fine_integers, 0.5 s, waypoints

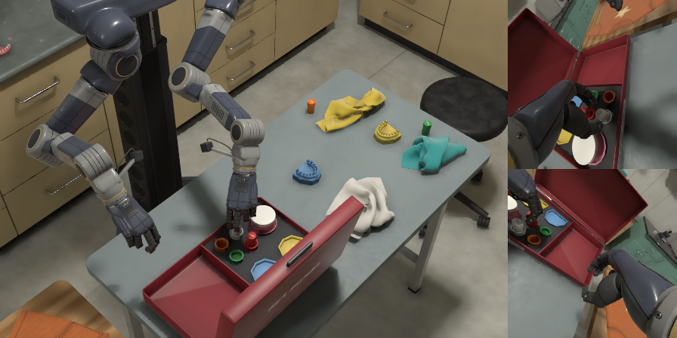R 403 -448 972, 0 1 -100, 100 0 0, 38, tips 15 20 124, 24 74 125, 6 73 125, -10 40 66, -22 39 60. L 487 -209 901, 0 -1 -100, -57 82 -1, 37, tips 15 -21 124, 24 -73 126, 7 -73 126, -10 -40 66, -21 -39 59. Base. Camera 1280 -1025 2353, -45 50 -74, 74 67 0
40303,-44838,97161,-22207,-22204,-95,3825,1501,2008,12436,2391,7359,12492,593,7306,12506,-1001,4026,6626,-2176,3868,5972,48689,-20906,90125,9446,-29926,152,3718,1532,-2071,12413,2394,-7282,12557,653,-7297,12556,-984,-4025,6610,-2142,-3930,5939,0,0,0

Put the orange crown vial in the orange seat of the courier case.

40314,-44832,97165,-22207,-22203,-95,3834,1510,2005,12437,2389,7363,12490,590,7256,12504,-1003,4032,6636,-2156,3862,5970,48719,-20806,91719,9432,-29914,121,3717,1547,-2146,12411,2391,-7288,12555,649,-7294,12560,-992,-4002,6583,-2126,-3945,5929,7,-1,0
